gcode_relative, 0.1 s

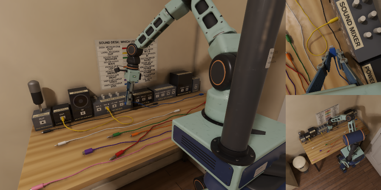R 525 137 87, 4 18 -98, 99 -15 1, 19. Base. Camera -237 444 437, 82 -43 -36, -47 -88 -2

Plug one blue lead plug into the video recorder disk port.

G91 G1 X-0.3 Y-15.9 Z12.2 A0.0 B0.0 C-3.8 S0.5
